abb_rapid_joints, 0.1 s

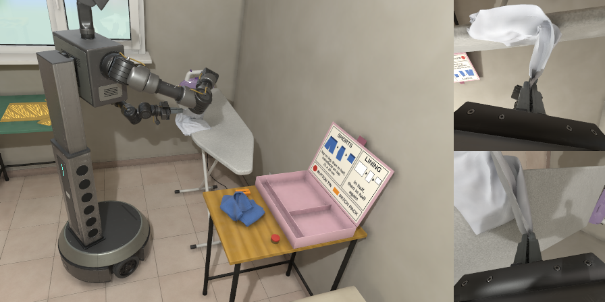R joints 60 32 -54 86 -72 -30 145, 650 -188 202, 42 31 -85, 27 85 44, 2. L joints 31 0 -98 88 65 -30 -2, 498 -137 185, 89 -45 -6, 44 83 34, 2. Torso joints 854. Base. Camera -648 -1543 1049, 64 56 -53, 70 -71 9
T_ROB_R: MoveAbsJ [60.0,31.7,-54.1,86.3,-71.8,-29.8,145.4], vmax, fine, tool0;
T_ROB_R: g_MoveTo 2.3;
T_ROB_L: MoveAbsJ [31.3,-0.3,-98.0,87.7,65.2,-30.1,-1.7], vmax, fine, tool0;
T_ROB_L: g_MoveTo 2.3;
Set_torso [854.4];
Set_base [0.0,0.0,0.0];

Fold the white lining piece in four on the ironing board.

T_ROB_R: MoveAbsJ [57.0,34.7,-52.3,88.2,-68.1,-27.7,142.7], vmax, fine, tool0;
T_ROB_R: g_MoveTo 5.3;
T_ROB_L: MoveAbsJ [32.0,-1.0,-99.6,86.4,64.3,-30.4,-6.6], vmax, fine, tool0;
T_ROB_L: g_MoveTo 0.0;
